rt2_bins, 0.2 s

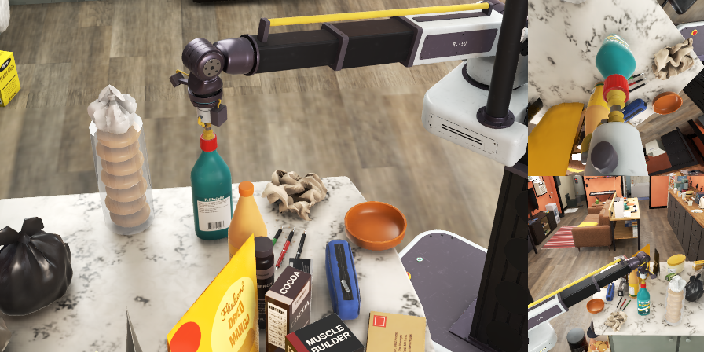R 313 784 262, 0 0 -100, 13 -99 0, 0. Camera -714 1815 1349, 50 -59 -63, -77 -64 -1

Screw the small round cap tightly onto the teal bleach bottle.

0 129 128 125 129 128 75 255
